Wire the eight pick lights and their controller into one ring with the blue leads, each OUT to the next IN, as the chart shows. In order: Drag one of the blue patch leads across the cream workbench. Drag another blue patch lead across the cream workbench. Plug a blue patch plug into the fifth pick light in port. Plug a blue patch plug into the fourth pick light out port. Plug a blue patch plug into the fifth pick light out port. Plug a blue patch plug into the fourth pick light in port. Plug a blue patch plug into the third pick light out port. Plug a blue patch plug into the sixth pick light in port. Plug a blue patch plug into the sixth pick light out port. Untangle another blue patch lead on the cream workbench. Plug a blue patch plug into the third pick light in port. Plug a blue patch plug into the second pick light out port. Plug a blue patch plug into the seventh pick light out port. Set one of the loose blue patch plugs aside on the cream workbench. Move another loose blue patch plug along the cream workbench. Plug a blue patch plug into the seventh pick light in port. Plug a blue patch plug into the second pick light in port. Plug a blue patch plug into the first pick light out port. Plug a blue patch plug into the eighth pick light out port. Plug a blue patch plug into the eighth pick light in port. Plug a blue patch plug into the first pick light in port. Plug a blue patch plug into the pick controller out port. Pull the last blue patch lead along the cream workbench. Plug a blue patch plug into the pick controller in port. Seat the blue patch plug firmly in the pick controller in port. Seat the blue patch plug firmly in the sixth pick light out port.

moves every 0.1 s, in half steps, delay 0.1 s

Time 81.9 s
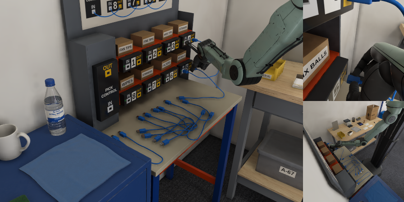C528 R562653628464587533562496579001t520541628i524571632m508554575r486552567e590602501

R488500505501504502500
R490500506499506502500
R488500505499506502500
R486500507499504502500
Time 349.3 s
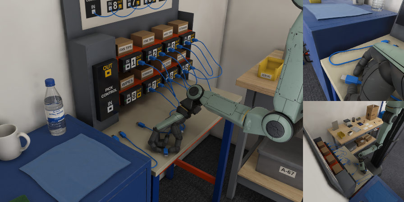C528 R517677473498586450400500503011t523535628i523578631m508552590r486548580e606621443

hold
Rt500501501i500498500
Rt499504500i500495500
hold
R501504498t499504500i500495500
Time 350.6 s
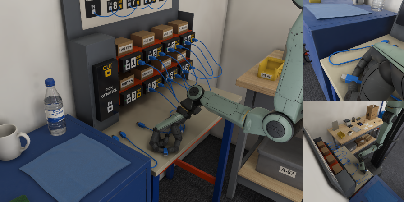C528 R517678473498587450400500503001t523540628i524570630m508551586r486548576e606621443

Rm500500496r500500497
Ri504482489m500500496r500501497
hold
Rm500500496r500501497
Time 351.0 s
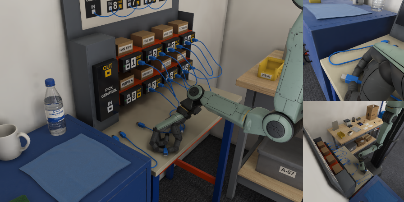C528 R517678473498587450400500503002t523540628i524570630m508552581r486549572e606621443

R502500501
R500484506500506500500m500501497r500501497
R498464514500514500500t502517492i504483490
R496458524500522500500t501512495i503487493m500501498r500501497
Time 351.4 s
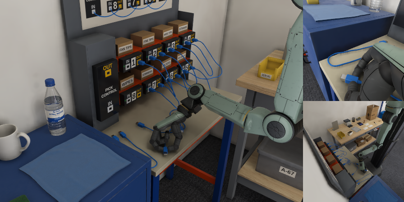C528 R516674475495587450400500509002t523540628i524570631m508552577r486550569e607621442

R493462533500532500500t501509496i502490495m500501498r500501498
R491466535498536499500t501511495i502488494m500501498r500502499
R491468535500536500500t501513494i502487492m500501499r500501500
R489474532500536500500t501515493i503485491
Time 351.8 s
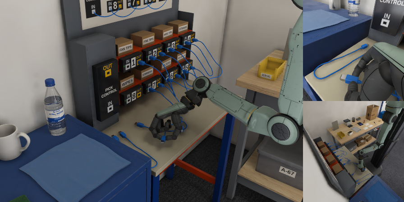C528 R514666482483586453406500534003t523540628i524570631m508554575r486552567e610621439

R491480527500538500500t502516492i504483490
R492484523500538500500t502518491i504481489
R490484522502536501500m500500501
R490486522502536499500
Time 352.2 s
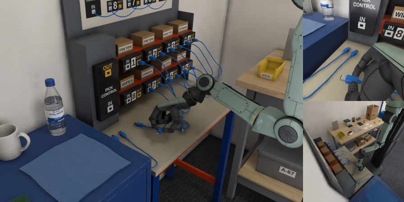C528 R512662488470586459419500559002t522540628i524570631m508554575r486552567e614621435

R490486522500536500500
R491486520500538500500
R491486520502538501500
R488484522502536501500
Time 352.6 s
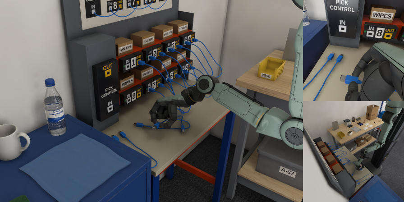C528 R509658494460586469439500579002t522540628i524570631m508554576r486552567e617620433

R490486522500536500500
R488486522500538500500
R488486522501538498500
R488488522501536498500
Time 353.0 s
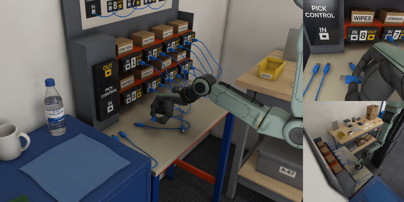C528 R506655499453586482464500593002t522540628i524570631m508554576r486552567e618620435

R488490524502536501500
R487494526502538501500
R485496525500538500500
R483496526500536500500
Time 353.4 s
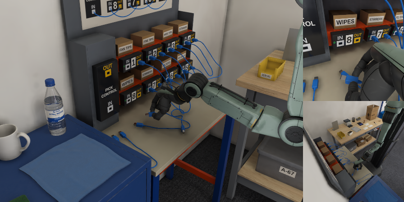C528 R503653506450586496492500600002t522540628i524570631m508554576r486552567e614621439

R485496527501536498500
R485496525501538498500
R483496525500538500500
R483496526500536500500
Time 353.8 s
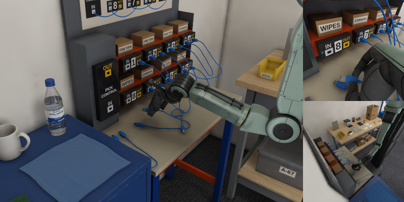C528 R500652512450586510520500598002t522540628i524570631m508554576r486552567e604621444

R483496526501536498500
R483496526501536498500
R485496527500536500500
R491498535498536499500
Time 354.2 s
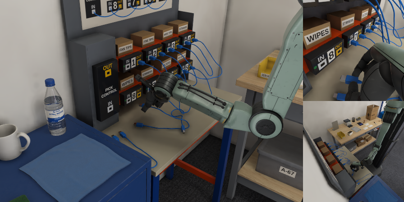C528 R496652519455586524546500589002t522540628i524570631m508554576r486552567e591620448

R500500548499534498500
R515504562501528498500
R523510570500522500500
R506510562500514500500t504516492i504483489
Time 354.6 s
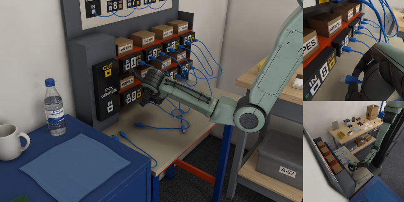C528 R499653532462587532565500576002t522540628i524570631m508554576r486552567e582618454

R484508545500506500500t504518491i504482488
R484504523
R494502507
Rt503517492i504483489
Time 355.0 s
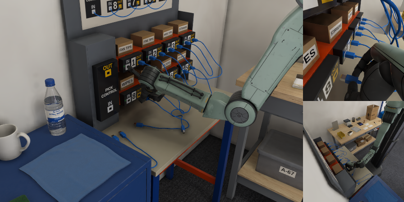C528 R497654538463587533567500575003t523540628i524569631m508554576r486552567e577616457

Rt502512495i503487492m500501499
Rt502508497i502491495m500501498r500501499
Rt501508497m500500499
R498498501502500499500
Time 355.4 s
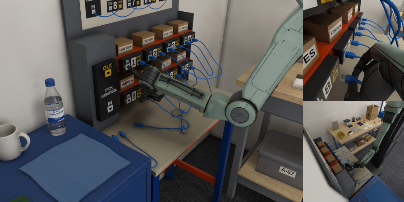C528 R497654538462587533567500575003t523540628i525569631m508555574r486553566e578616457

R495496505505498497500r500499501
R492496506505496495500
R490498508503496495500
R487498509
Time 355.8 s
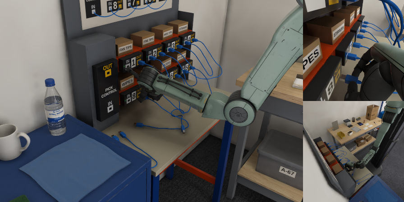C528 R495654540465587535565496576003t523540628i525569631m508554575r486552567e576616457

R489498511502500501500
R492500508
Rt502509496i502490494m500500501
Rt502511496i502488493
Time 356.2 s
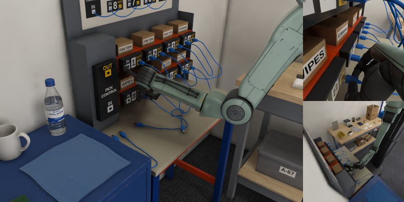C528 R494653541464586536565495576003t523540628i525569631m508554575r486552567e574615458

Rt502513495i502487492
Rt503515493i503485490
Rt503517492i504483489
Rt503518491i504482488
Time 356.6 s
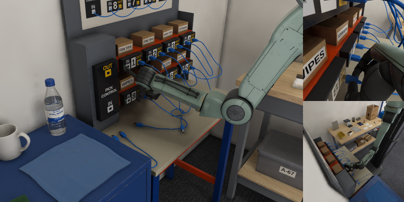C528 R494653541464586536565495576003t523540628i525569631m508554576r486552567e574615458

R493498504499502502500
R490498506499504502500
R488498507499504504500
R488498507499504504500
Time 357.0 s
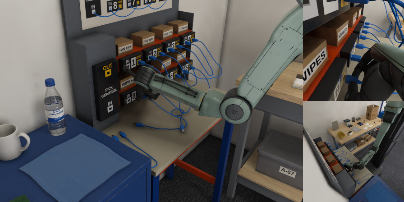C528 R493654542464586536567497574003t522540628i524570631m508554576r486552567e573615459

R485498509499504504500
R483498510499504504500
R481498509499504504500
R481498509499504504500
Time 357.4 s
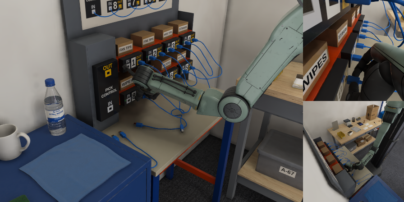C528 R492653543463585537569499572003t520540628i524570631m508554576r486552567e571614460

R481498509499504504500
R483498510
hold
hold
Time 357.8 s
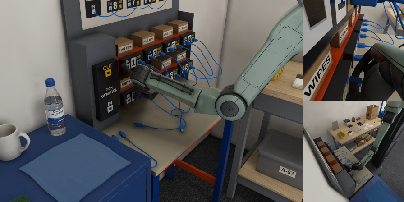C528 R490653544462585537571500571002t520540628i524570631m508554576r486552567e569613461

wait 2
Rt507518491
R492500500t504509496i502490494
R496500499t499500500i500499500
R499500498t500499500i500501500
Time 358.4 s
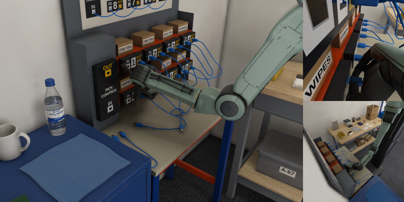C528 R490653544462585537571500571002t520540628i524570631m508554576r486552567e570613461

hold
R502488494t500499500i500501500
R509464490t500498500
R507454473t500495500i499504499m500500501r500500501
